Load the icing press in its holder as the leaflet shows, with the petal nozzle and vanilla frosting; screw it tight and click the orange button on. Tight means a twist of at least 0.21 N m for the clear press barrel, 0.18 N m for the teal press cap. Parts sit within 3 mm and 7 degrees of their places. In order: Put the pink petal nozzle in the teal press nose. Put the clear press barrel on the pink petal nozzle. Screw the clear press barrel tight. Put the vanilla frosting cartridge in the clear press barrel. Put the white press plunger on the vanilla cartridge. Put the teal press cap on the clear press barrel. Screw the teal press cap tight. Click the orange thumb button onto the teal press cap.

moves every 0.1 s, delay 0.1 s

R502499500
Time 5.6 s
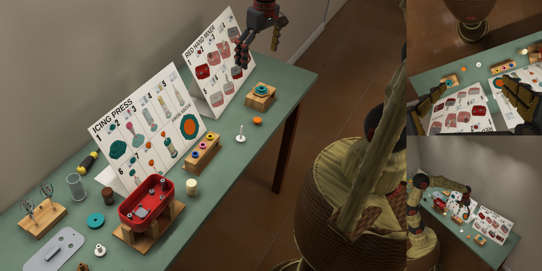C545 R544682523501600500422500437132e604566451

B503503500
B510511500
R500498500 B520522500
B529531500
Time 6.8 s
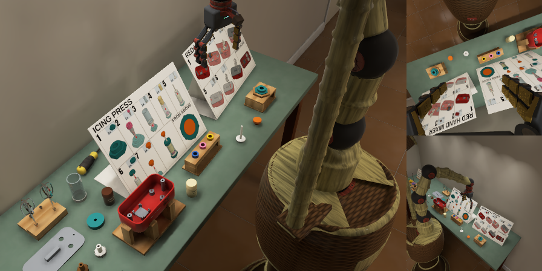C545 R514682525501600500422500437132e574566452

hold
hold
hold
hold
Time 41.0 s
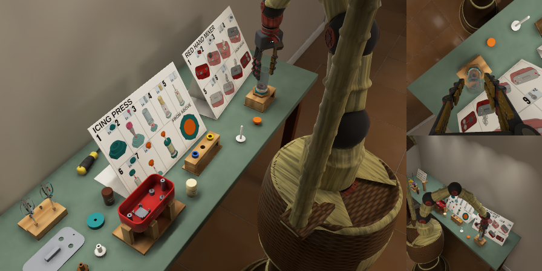C545 R561734575500600499412500453053e576591501

R500497498500436500500
R500498498500435499500
R500498499500439500482
R500498499501460500500
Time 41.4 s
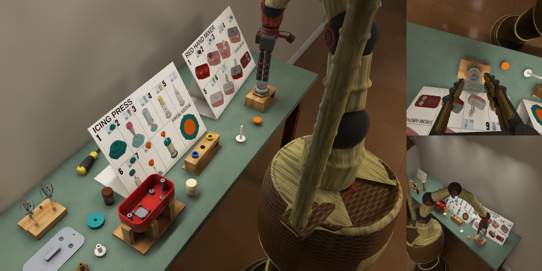C545 R561734575500600499481499402053e576591501

R500498499
R500498498500497500500
hold
hold
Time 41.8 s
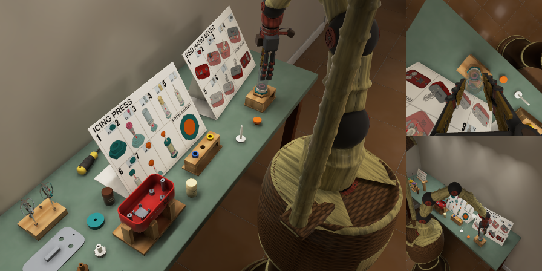C545 R561734575500600500516500401043e576591501

hold
hold
R500498498500504500500
R500499498500525500500
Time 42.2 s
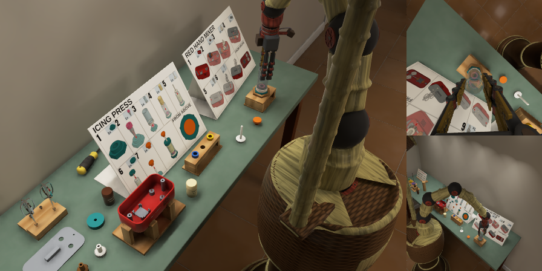C545 R561734575500600500516500401043e576591501

R500499498500548500500
R500499498500562500500
R500499499500564500500
R500500499500565501500
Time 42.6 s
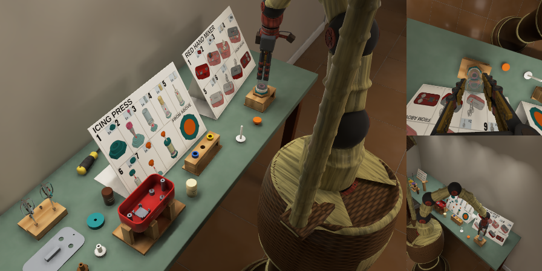C545 R561734575500600500463500407043e576591501

R500500499500565501500
R500500498500565501500
R500500498500565500500
R500500498500565500500
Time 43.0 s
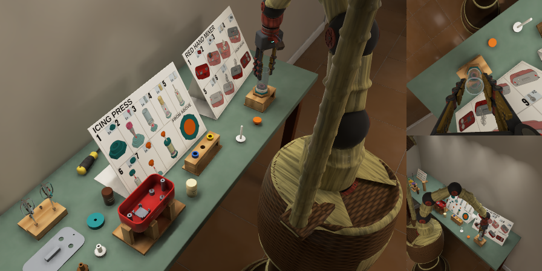C545 R561734575500600500405500470043e576591501

R500500498500565500500
R500500498500565500500
R500500498500565500500
R500500498500565500500
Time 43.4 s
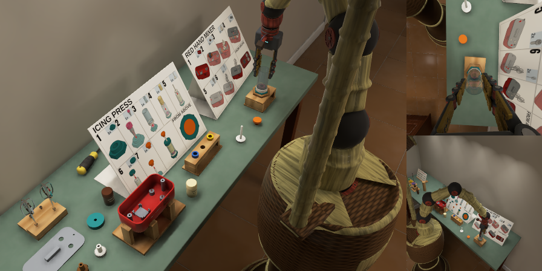C545 R561734575500600500417500556043e576592501

R500500498500565501500
R500500498500565501500
R500500499500565500500
R500500499500564500500
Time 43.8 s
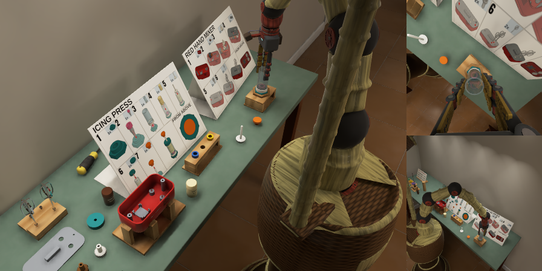C545 R561734575500600500492500600043e576592501

R500500498500564500500
R500499498501565500500
R500499498500561500500
R500499498500540500500
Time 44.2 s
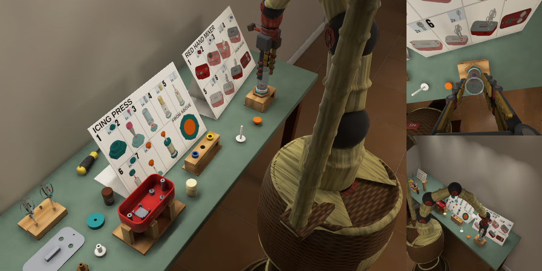C545 R561734575500600500572500569043e576592501

R500499498500517500500
R500499498
hold
hold
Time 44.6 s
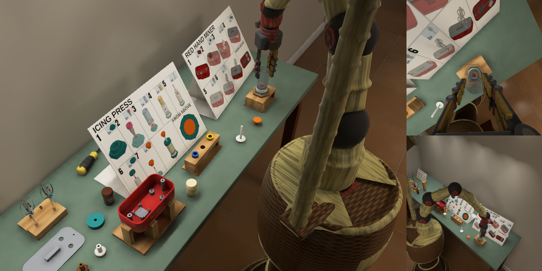C545 R561734575500600500592500539043e576592501

R500499498500500500510
hold
hold
hold
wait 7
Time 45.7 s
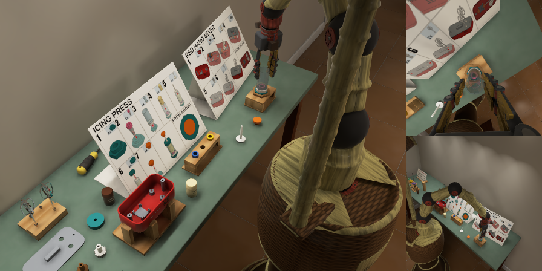C545 R561734575500600500592500539052e576592501

R500498499
R500498499500488500500
R500498499500466500500
R500498499500448500500
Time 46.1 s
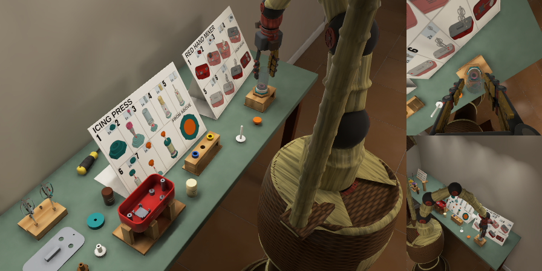C545 R561734575500600500590500544053e576592501

R500498499501440500500
R500498499501439500500
R500498498500440500500
R500498498500440499500
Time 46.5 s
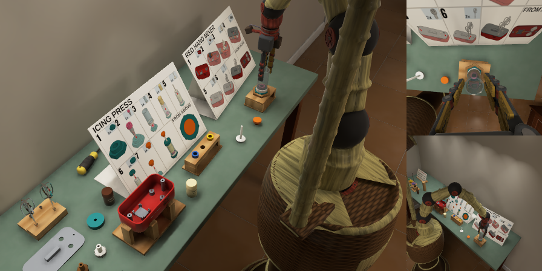C545 R561734575500600500534500594053e576592501

R500498498500440499500
R500498499500440500500
R500498498500440500500
R500498499500440500500
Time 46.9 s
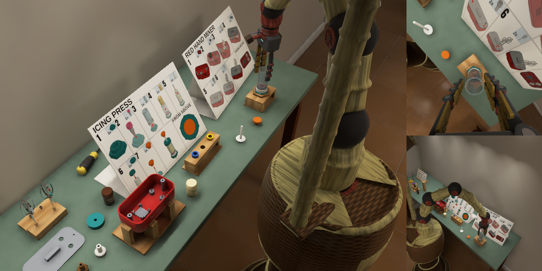C545 R561734575500600500454500589053e576592501

R500498498500440500500
R500498499500440500500
R500498499501440500500
R500498499501440499500
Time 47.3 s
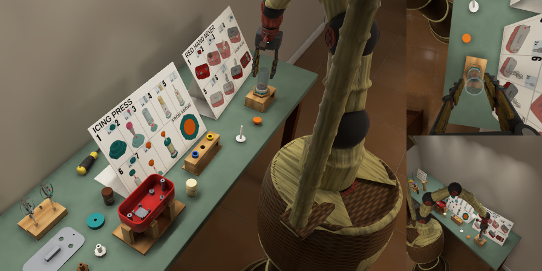C545 R561734575500600500403500526053e576592501

R500498498501440499500
R500499498500440499500
R500499498500440500500
R500498499500440500500
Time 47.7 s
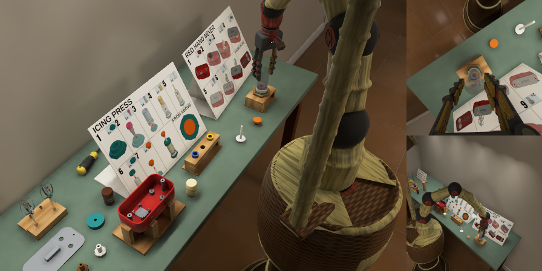C545 R561734575500600500416500446053e576592501

R500498499500440500500
R500498499500439499500
R500498498501439499500
R500498498501440500500
